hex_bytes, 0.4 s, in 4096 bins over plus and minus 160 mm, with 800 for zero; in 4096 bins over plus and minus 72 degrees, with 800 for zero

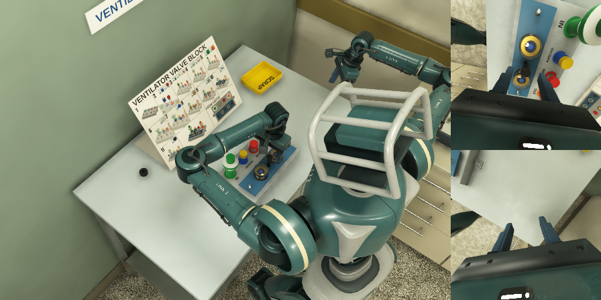R 396 1147 1093, -25 97 -2, -10 0 99, 53. L 144 1182 814, 0 100 0, -78 -1 63, 52. Base. Camera 1299, 0 82 58, 100 1 0

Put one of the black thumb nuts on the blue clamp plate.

80080080080080080083987FAA95EC8087A37DC877800800800
